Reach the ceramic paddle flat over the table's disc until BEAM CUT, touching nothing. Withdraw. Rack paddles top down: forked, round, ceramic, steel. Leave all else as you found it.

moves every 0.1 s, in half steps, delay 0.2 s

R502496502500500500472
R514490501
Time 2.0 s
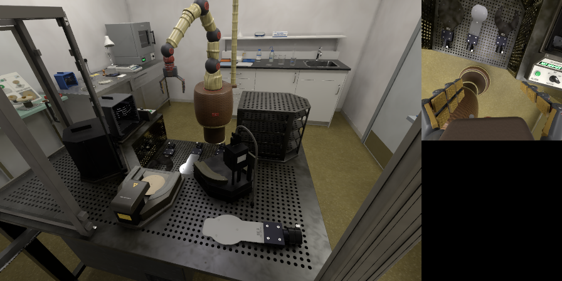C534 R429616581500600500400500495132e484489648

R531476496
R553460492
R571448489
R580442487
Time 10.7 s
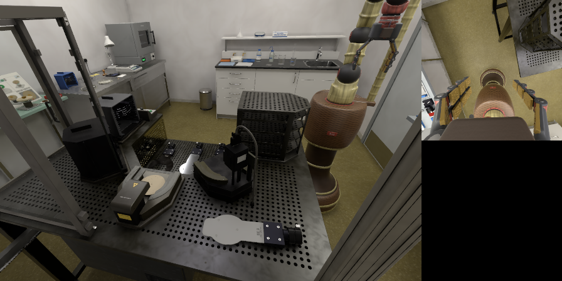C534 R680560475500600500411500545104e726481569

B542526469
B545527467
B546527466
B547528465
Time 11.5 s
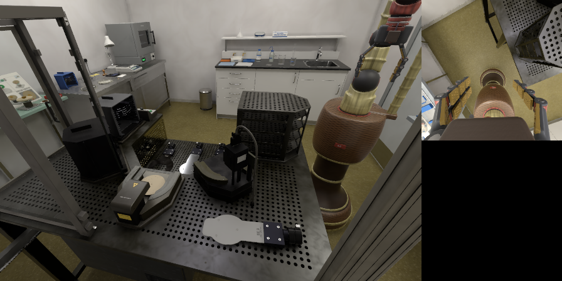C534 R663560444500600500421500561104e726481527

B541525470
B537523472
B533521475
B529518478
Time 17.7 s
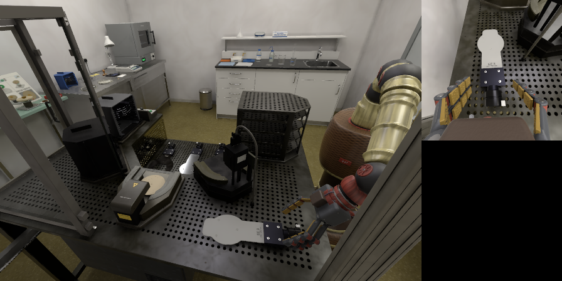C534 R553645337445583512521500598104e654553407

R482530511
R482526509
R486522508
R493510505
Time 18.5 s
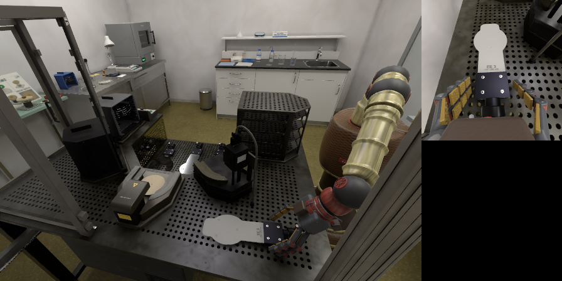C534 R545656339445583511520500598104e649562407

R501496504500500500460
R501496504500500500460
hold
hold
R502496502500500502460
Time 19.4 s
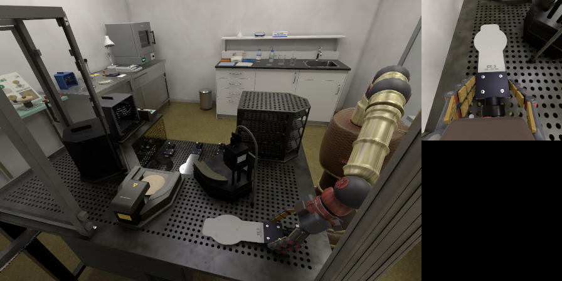C534 R546656339444582511520500598079e649562407

R501492504
R501476504
R501452504500500502500
R499426504500500508500
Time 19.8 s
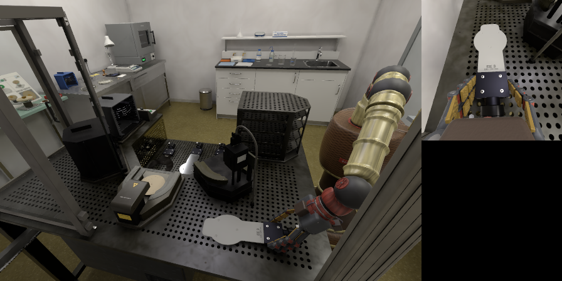C534 R546656339444582511520500598078e649562407

R506414503502500513500
R506428503502500511500
R504446503500500508500
R499474504
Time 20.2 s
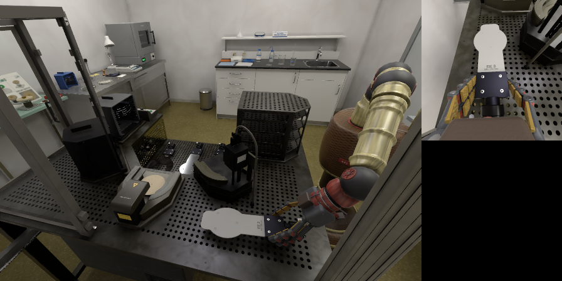C534 R546645339441580512519500598078e652555408

hold
hold
hold
R503490505501500504500
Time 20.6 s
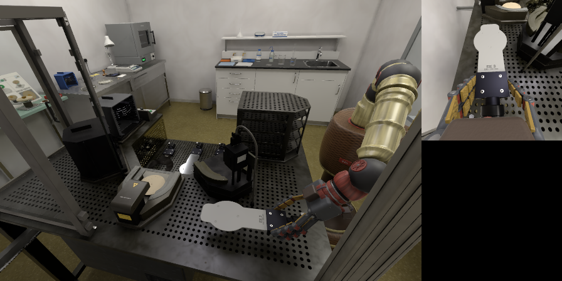C534 R546639339439578512519500598078e653552409

hold
R509482506500496502500
R518468510499488504500
R533446517501480506500
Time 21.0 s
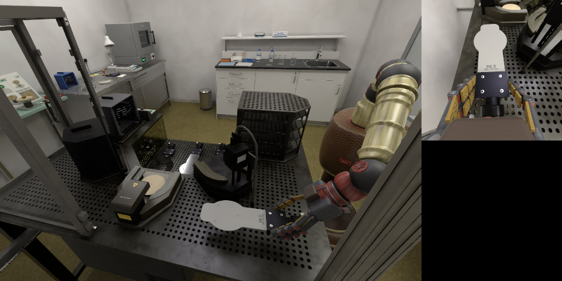C534 R546639339438578513519500598078e653551408

R548432524501474506500
R556420527501470504500
R559416532502470502500
R559414534502470502500
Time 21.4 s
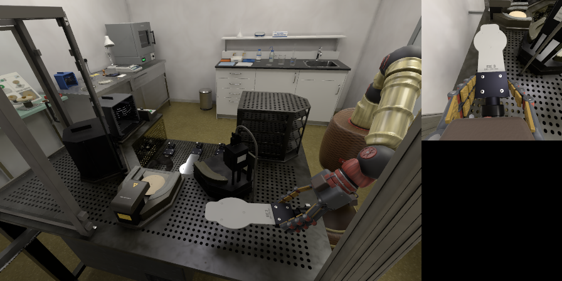C534 R552631341434575503505500600078e660536416

R558416536502470502500
R559416540502472500500
R560416546501476496500
R559418550501480494500
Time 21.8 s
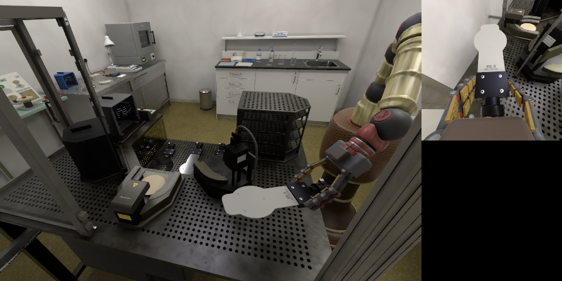C534 R565614347434574487480500598078e671515431

R557420554503482493500
R556422558506486491500
R555426562506490489500
R554430566506492489500
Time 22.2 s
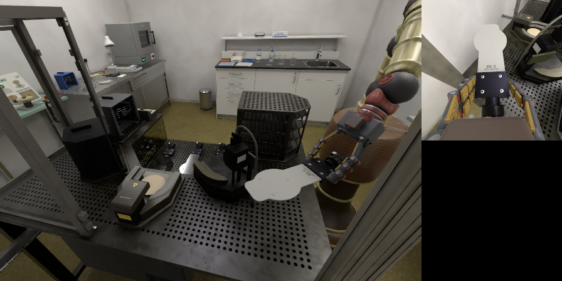C534 R578598357441577476463500593078e683499446

R556432568504492491500
R560436571503494493500
R564440571503494494500
R565442572503492496500
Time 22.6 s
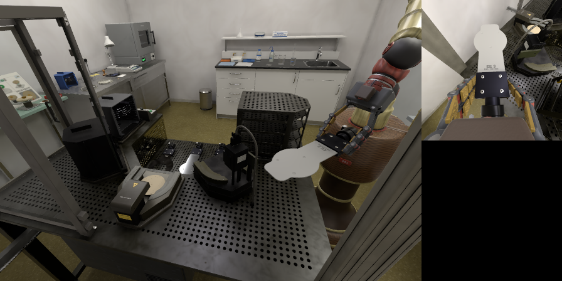C534 R591584370449582475455499590078e693489461

R565446572500490498500
R567450572500490500500
R568450570500490502500
R570450571497490504500
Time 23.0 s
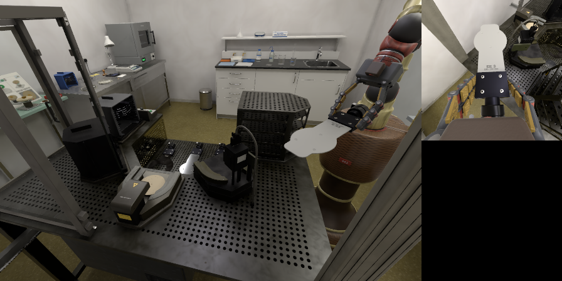C534 R603574383453584474450499587078e708483477

R570452571497490504500
R572454571497490504500
R572456569495490505500
R570458569495488507500
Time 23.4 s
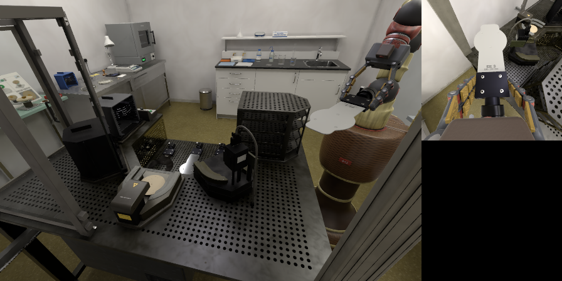C534 R620564400453582468442499582078e725483495

R565460566495490507500
R557464554495492505500
R541474541497494504500
R526482525498496502500
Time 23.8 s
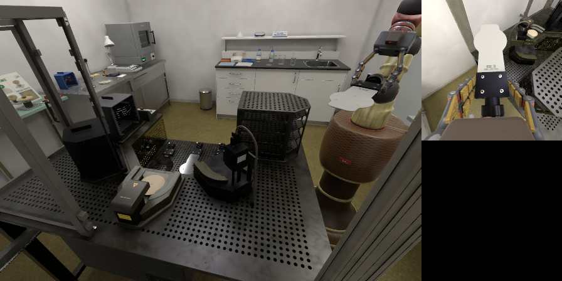C534 R636556414452579461436499577078e744488512

R510488510
hold
hold
hold
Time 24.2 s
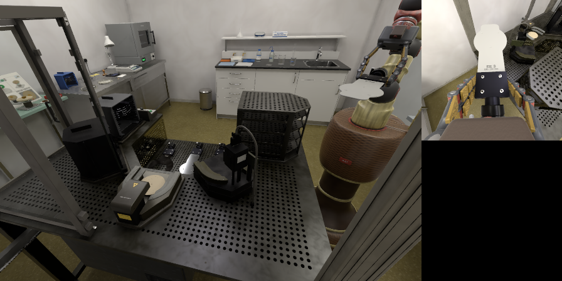C534 R642553420453578458433499574078e752491518

hold
hold
B498498500
B493494501
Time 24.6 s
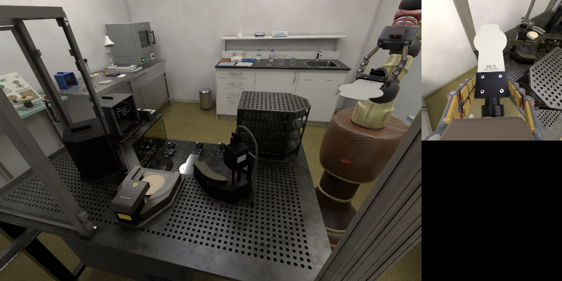C534 R642553419453578459433499575078e752491518

B488489503
B483484504
R502492511496500501500 B478480505
B473476506
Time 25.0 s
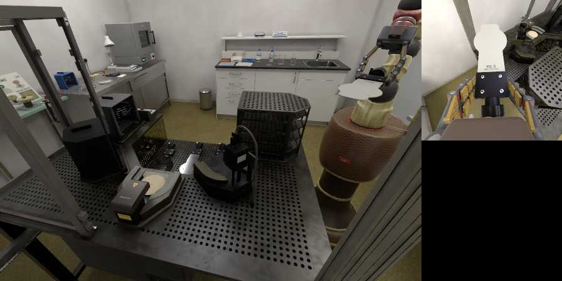C534 R642553422453578459433499574078e753491522

B469472506
R499494504 B465468507
B462465508
B459463509
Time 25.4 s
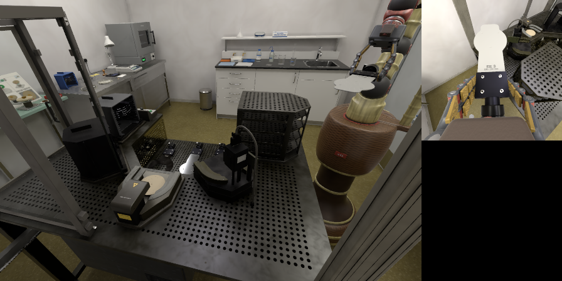C534 R645553436454577457432500573078e754492537

B457461509
B456460509
B456459509
B456459510
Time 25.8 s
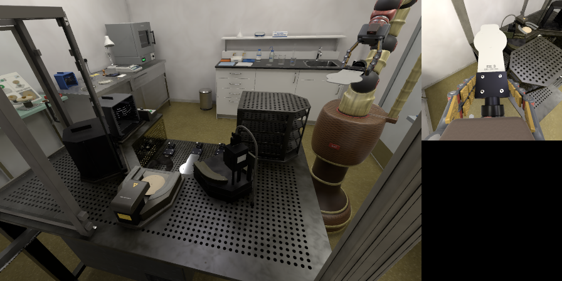C534 R649553458455578456430500571078e755492561

B456460510
B458461509
B460463508
B462466508
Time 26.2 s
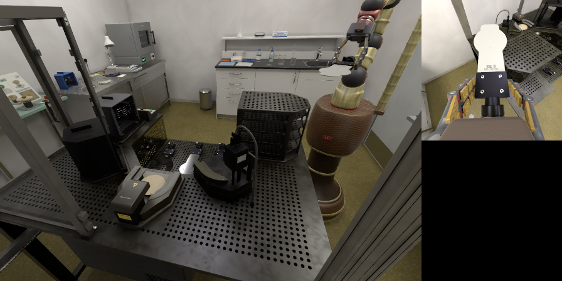C534 R652553481456578454428500569078e755491587

B465469507
B469472506
B474476506
B479480505
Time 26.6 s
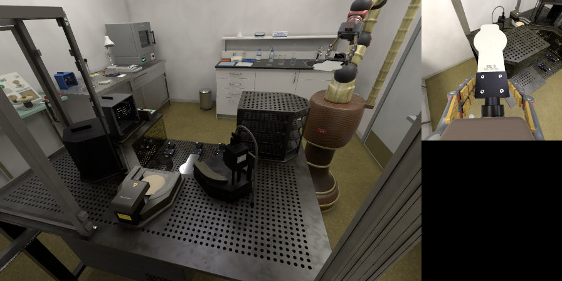C534 R654553502457577453426500568078e754491610

B483485504
B488489502
B494494501
B499497501
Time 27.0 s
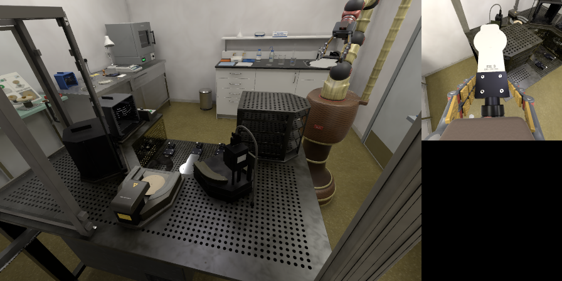C534 R655553514458577453425500566078e754491623

B502495501
B504489501
B506483502
B508477503
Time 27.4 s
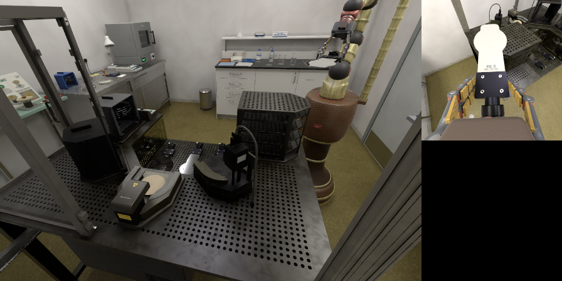C534 R655553516458577453425500566078e753491626

B511471503
B513465504
B514460505
B516455505
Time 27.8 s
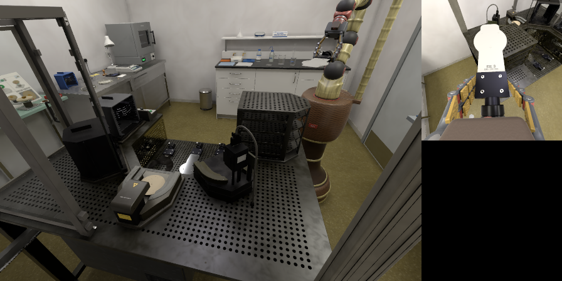C534 R646553519458577452425500566078e744491630

B518451506
B519446506
B520442507
B521439507
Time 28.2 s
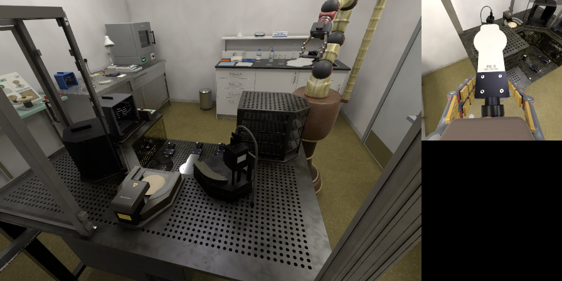C534 R628553525459577452424500565078e724491637

B523437508
B524434508
B524432508
B524431508
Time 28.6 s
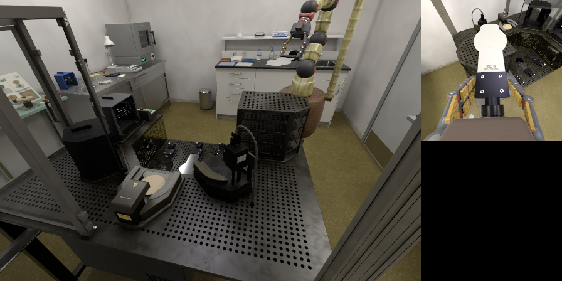C534 R604553533460577451422500563078e698491647

B525430508
B525430508
B525430508
B525431508
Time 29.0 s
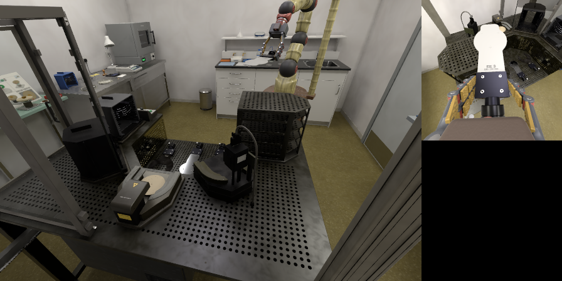C534 R577553541462577450421500561078e667491658

B524433508
B523435508
B522437508
B522439508
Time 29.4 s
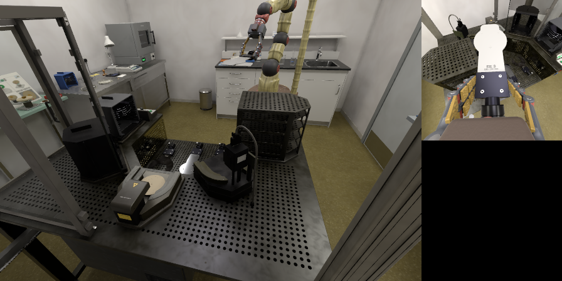C534 R549553549463578449419500559078e637491668

B521443507
B519447506
B517451506
B515456505
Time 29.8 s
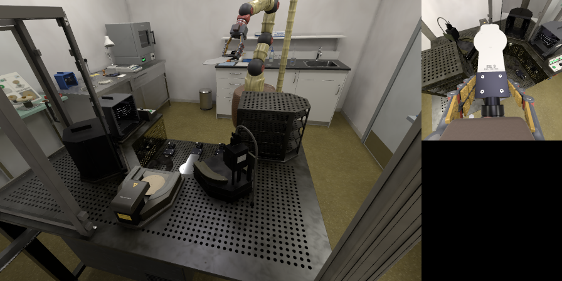C534 R524553555464577448418500557078e609491676

B514461504
B512466504
B510471504
B508477503
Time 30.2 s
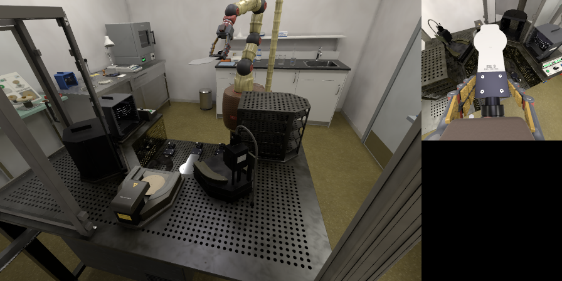C534 R505553560465577447417500556078e589491682

B506483502
B504490501
hold
hold
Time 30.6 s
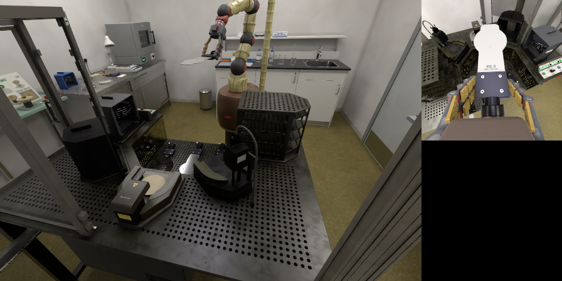C534 R495553562465578447417500555078e578491685

hold
hold
hold
hold
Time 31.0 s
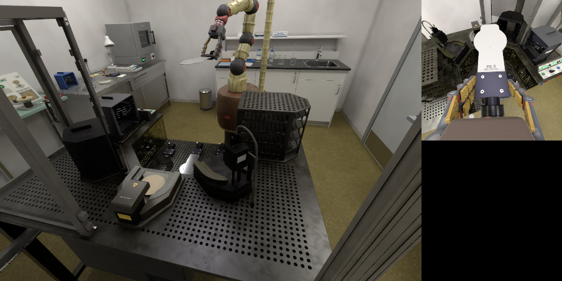C534 R495553562465577447417500555078e577491685

hold
hold
hold
R494512491500498500500
